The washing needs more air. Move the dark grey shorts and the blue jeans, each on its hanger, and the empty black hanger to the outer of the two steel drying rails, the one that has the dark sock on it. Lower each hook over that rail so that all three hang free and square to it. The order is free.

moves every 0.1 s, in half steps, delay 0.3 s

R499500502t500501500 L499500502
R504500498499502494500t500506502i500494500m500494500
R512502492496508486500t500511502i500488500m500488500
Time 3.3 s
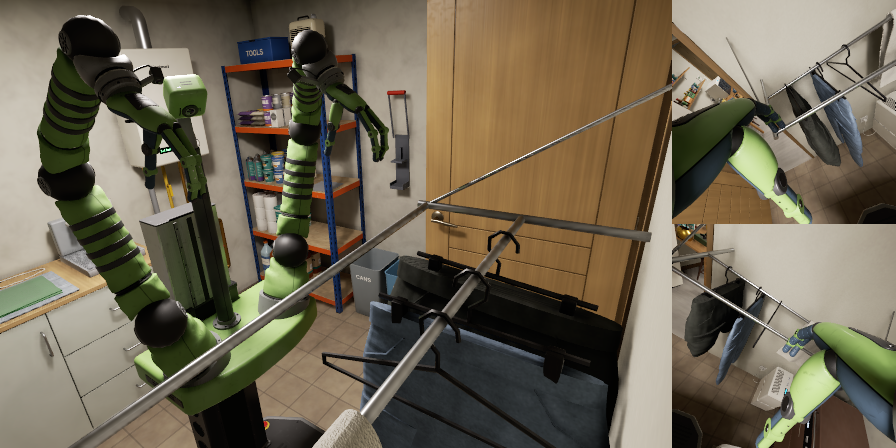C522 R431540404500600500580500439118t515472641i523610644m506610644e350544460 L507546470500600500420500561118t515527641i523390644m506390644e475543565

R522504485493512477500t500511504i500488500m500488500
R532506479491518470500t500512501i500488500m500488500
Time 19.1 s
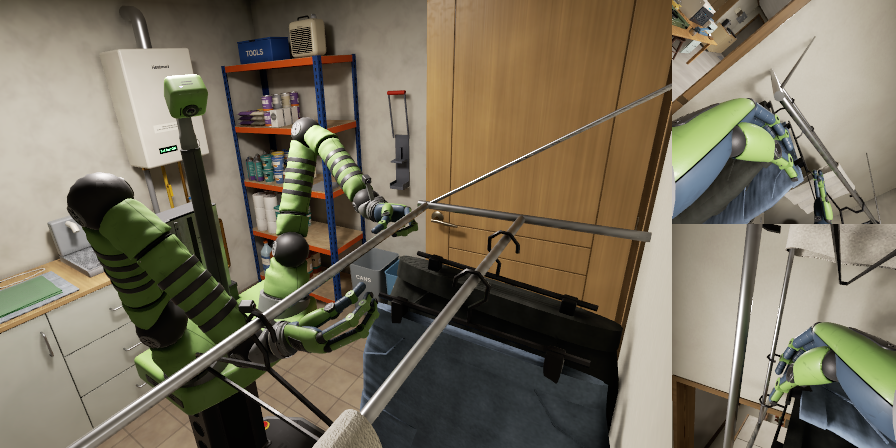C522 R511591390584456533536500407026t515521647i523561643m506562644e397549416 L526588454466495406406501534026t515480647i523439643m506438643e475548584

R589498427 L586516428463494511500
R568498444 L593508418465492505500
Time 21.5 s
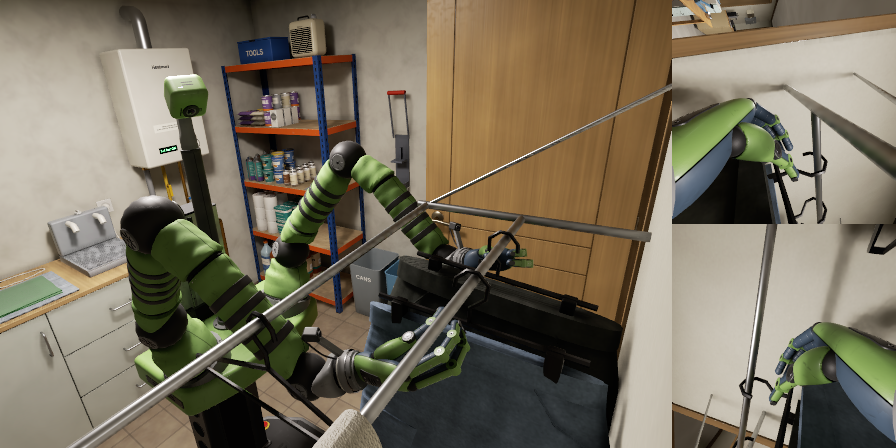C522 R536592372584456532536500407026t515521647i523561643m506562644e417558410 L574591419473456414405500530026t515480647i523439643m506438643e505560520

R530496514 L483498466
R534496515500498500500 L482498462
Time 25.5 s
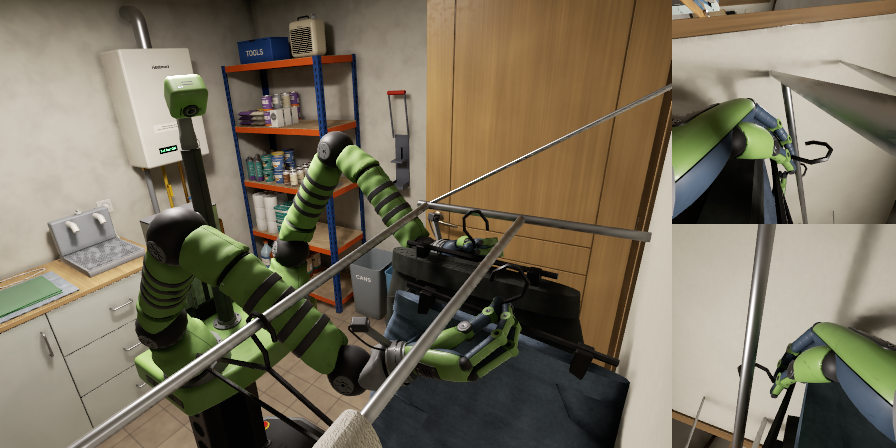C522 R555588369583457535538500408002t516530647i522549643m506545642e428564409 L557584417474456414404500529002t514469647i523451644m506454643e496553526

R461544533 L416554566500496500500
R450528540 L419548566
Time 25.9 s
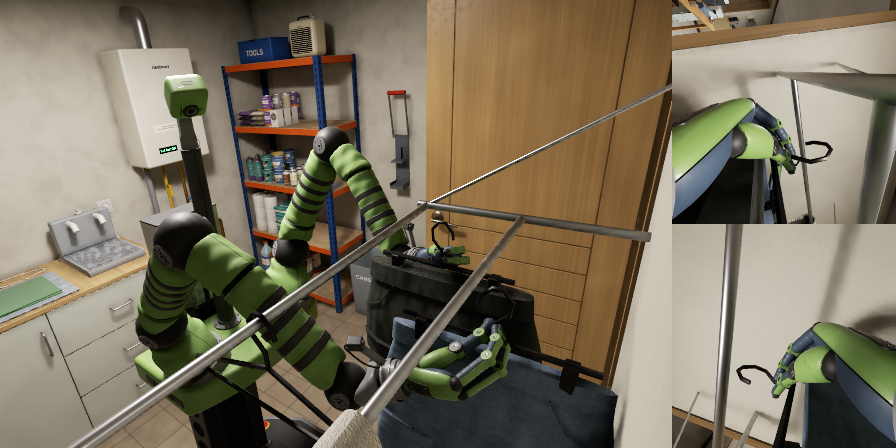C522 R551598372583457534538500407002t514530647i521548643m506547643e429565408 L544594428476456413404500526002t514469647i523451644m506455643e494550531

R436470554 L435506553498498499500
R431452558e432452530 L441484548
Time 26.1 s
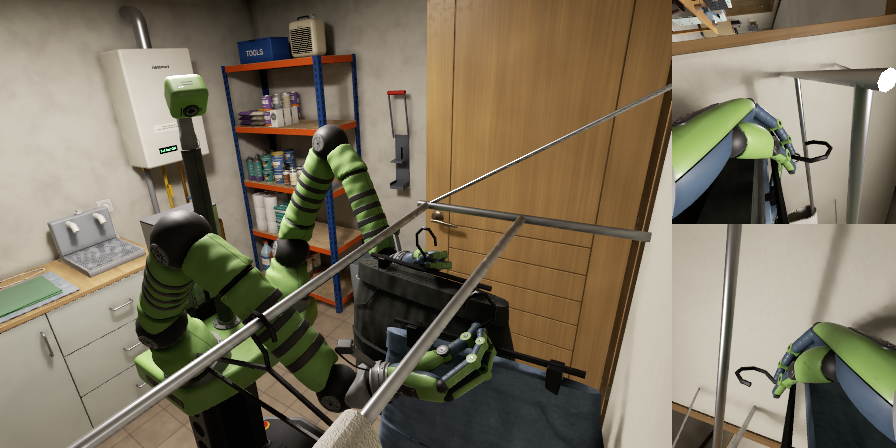C522 R546600375583457534538500407002t513531647i521548643m506547643e426563409 L537598434477457413403500525002t515469647i523450644m506455643e493549533

R427438562 L451466543500498500500i496518491m500501500
R427434562501500498500t503519498m500495498 L460450534
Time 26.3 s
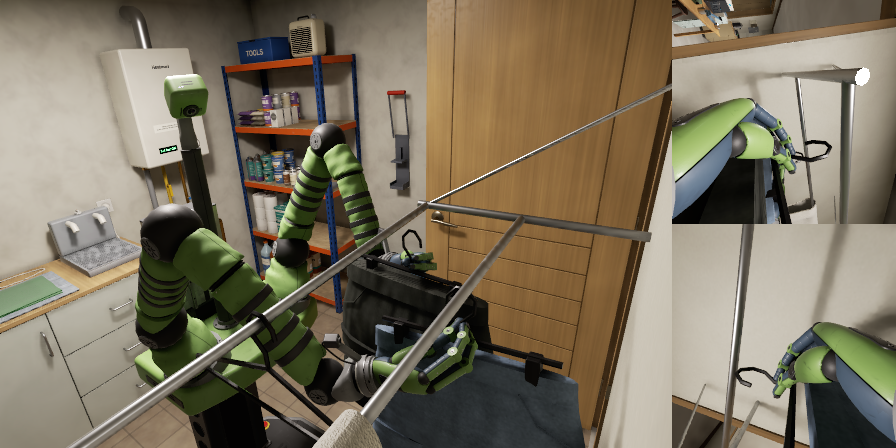C522 R540598380583457534538500407002t513531647i521548643m506547644e422560410 L531599438478456413403500524002t515469647i523450644m506455643e491548536

R431436558 L468444528500498500500
R439450551 L479440517
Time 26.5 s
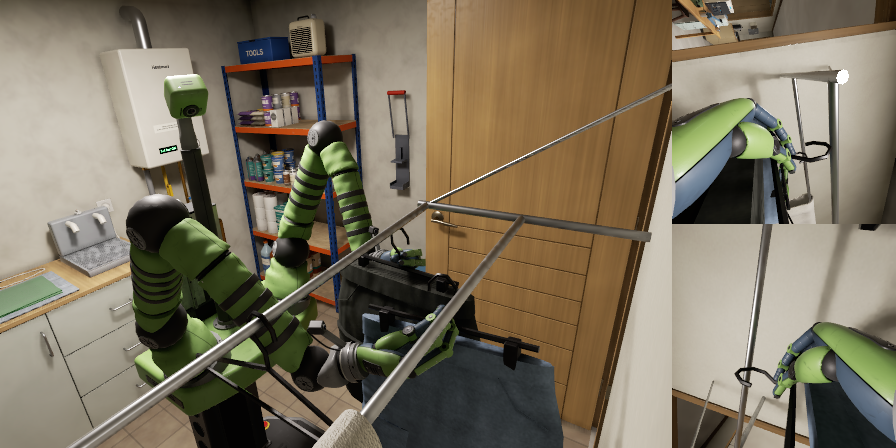C522 R534593385583457534538500407002t513531647i521548643m506547644e414555413 L527597442479456413403500524002t515469647i523450644m506455643e489546542

R448462543498500499500 L492440507
R454476538 L507446495498498499500
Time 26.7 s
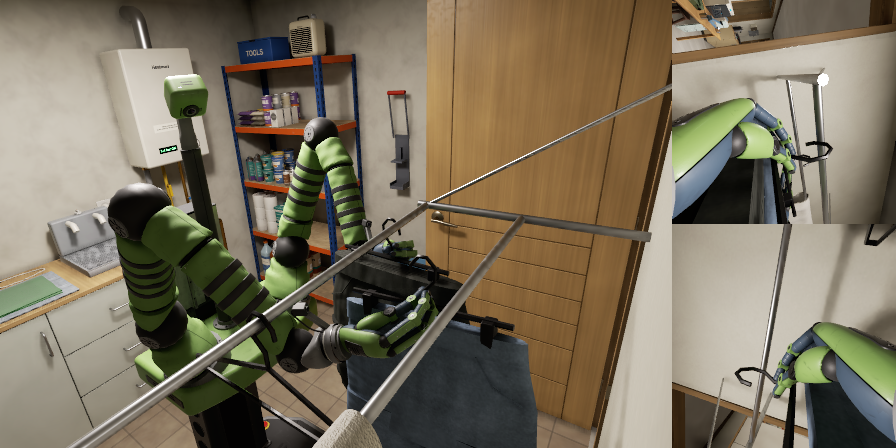C522 R527587390583456533537500407002t513531646i521548643m506547644e406551416 L524592445479457412403500523001t515469647i524450644m506455643e486545550

R460484534 L516456487
R461490533 L522472482
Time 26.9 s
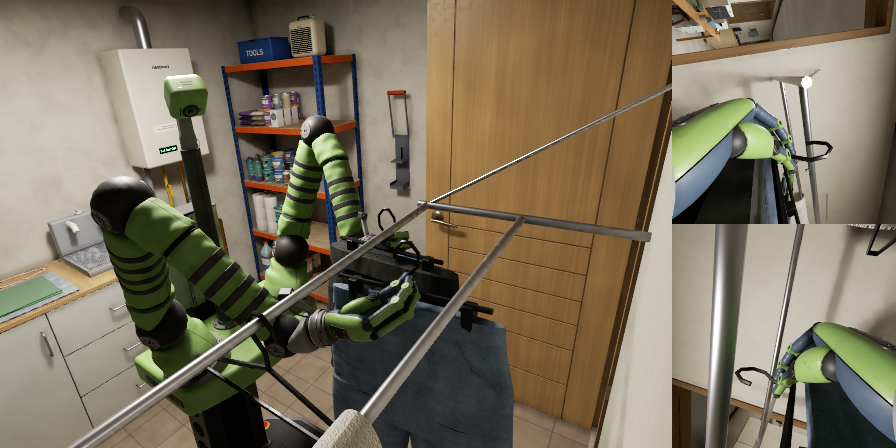C522 R522584394583456533537500407002t514531646i521548643m506547643e399549418 L523587445480456412403500523001t515469647i524450644m506455643e484545556

R462492531 L523488480
R463496530 L525500482
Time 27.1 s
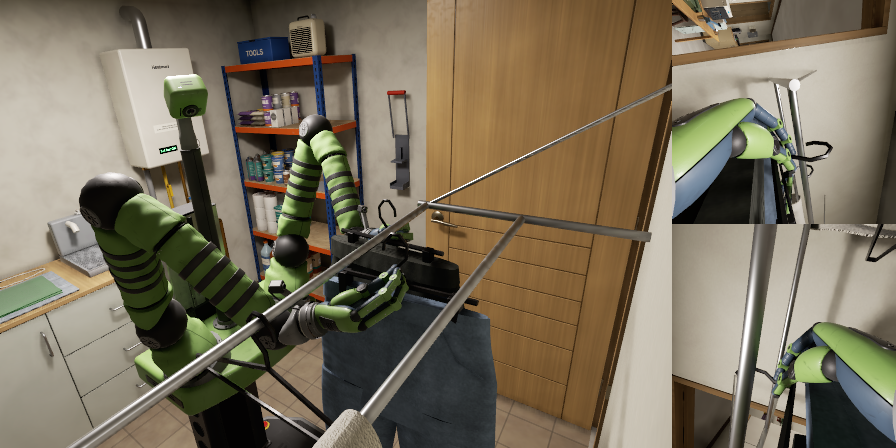C522 R518582397584456533537500407001t514531646i521548643m506546643e395547419 L524583444480456412402500522001t515469647i524450644m506455643e483545559

R466500527 L522510482
R470506525t504519498m500496498 L520516485t506480498m499500500
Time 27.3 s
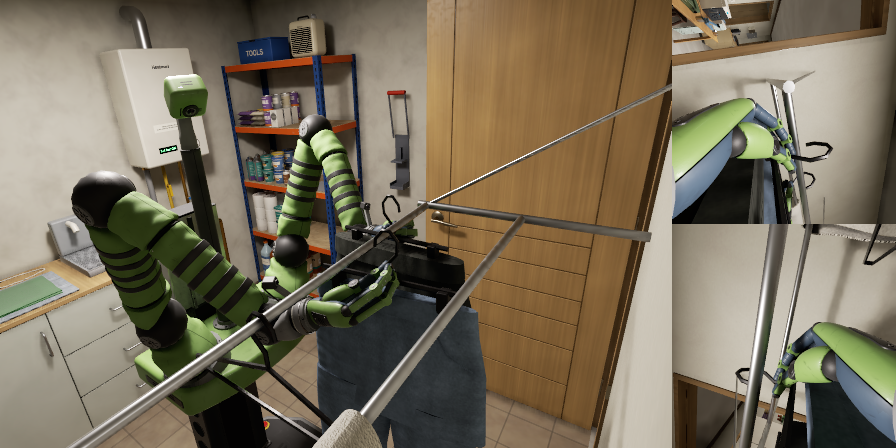C522 R515582400583456533537500407001t514531646i521548643m506547644e392547420 L527582443480456412402500522001t515469647i524450644m506455643e483545557

R473510524 L514524488500498500500
R477516520 L509530492
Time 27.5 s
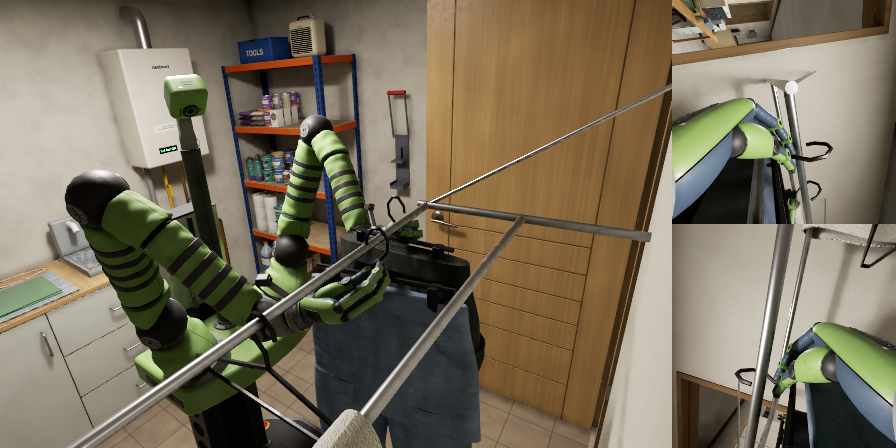C522 R512582402583456533537500407001t513531646i521548643m506547644e389546420 L529583441480456412402500522001t515469647i524450644m506455643e484545554

R480520515 L502532497
R487528510 L500528500
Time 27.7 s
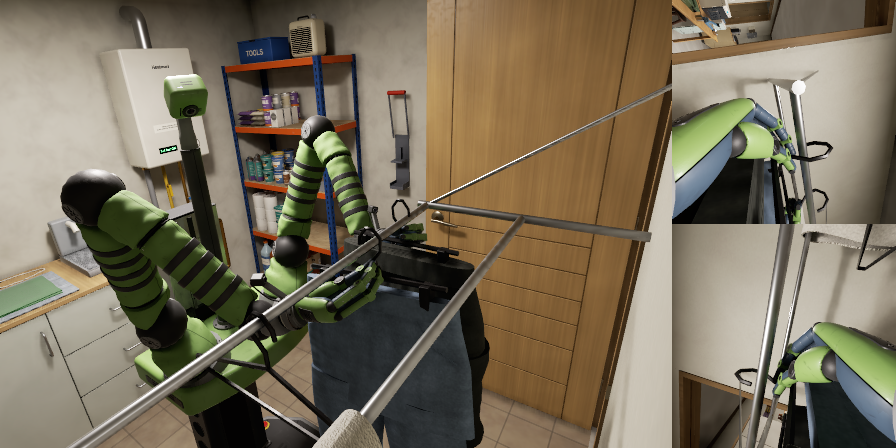C522 R510583404583456533537500407001t514531646i521548643m506547644e388546421 L531585439480456412402500522001t515469647i524450644m506455644e486545551

R492532507 L499522502
R496530505
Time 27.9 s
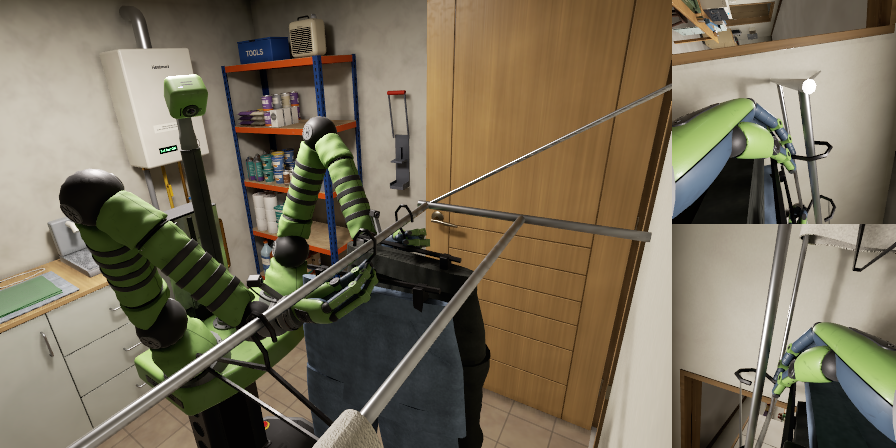C522 R508585405583456534537500407001t514531646i521548643m506547644e388546420 L531588439481456412402500521001t515469647i524450644m506455644e487545547

R498524503
hold
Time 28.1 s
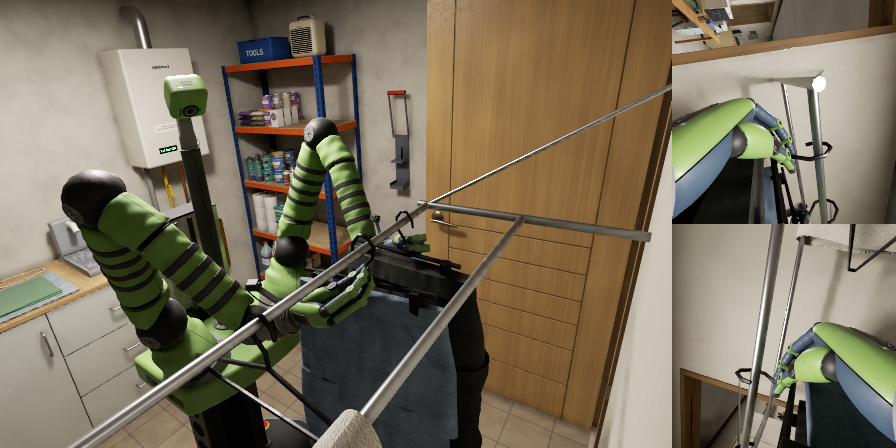C522 R507588405583456534537500407001t515531646i521548643m506546644e390546420 L531590439481456412402500521001t515468647i524450644m506455644e488546545

L498500503m501499500
hold
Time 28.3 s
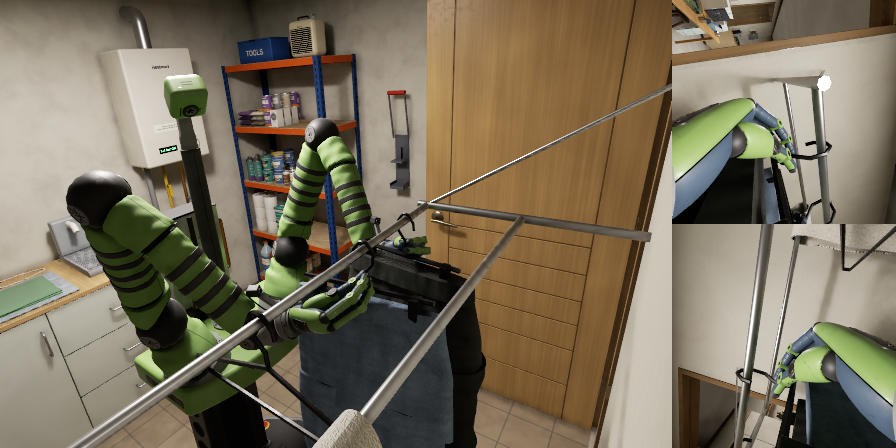C522 R507591406583456534537500407001t515531646i521548643m506546644e392547419 L531591439481456412402500521001t516468647i524449644m506456643e488546544

R499500502
hold
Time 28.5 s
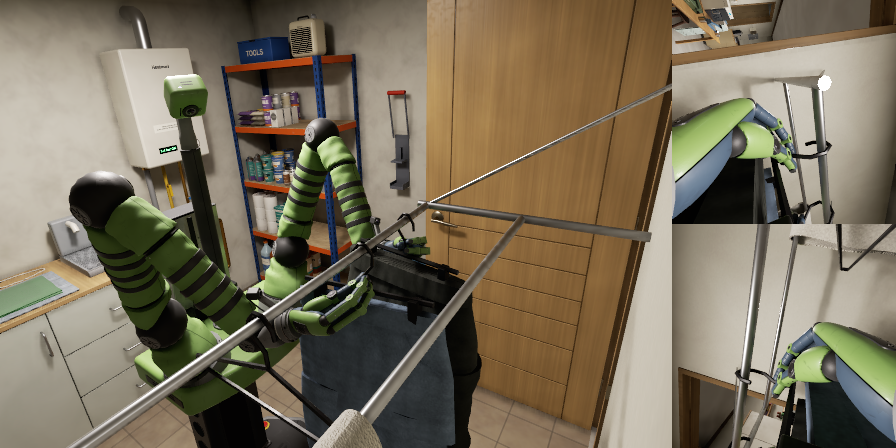C522 R507591406583456534537500407001t515531646i521548643m506546644e393547419 L531591439481456412402500521001t516468647i524449644m506456643e488546544

R499496502 L497496500
hold
